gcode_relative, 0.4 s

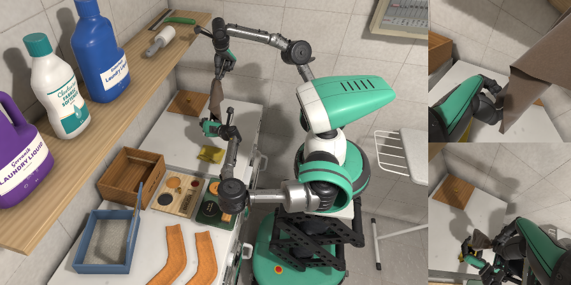R 526 -175 388, 9 34 -94, -25 -90 -35, 0, tips 15 37 126, 24 49 125, 6 48 126, -10 43 56, -22 42 51. L 558 -162 141, 23 -86 -46, -97 -25 0, 27, tips 15 -26 124, 24 -67 125, 6 -68 125, -10 -40 66, -21 -39 60. Base. Camera 243 861 1043, 20 -69 -70, -96 -28 0

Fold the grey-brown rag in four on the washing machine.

T2 G91 G1 X0.0 Y0.0 Z0.0 A0.0 B0.0 C0.0 S14.5
T2 M100 (thumb) 0.1 -2.1 0.0
T2 M100 (index) 0.0 5.1 0.0
T2 M100 (middle) 0.0 5.5 0.0
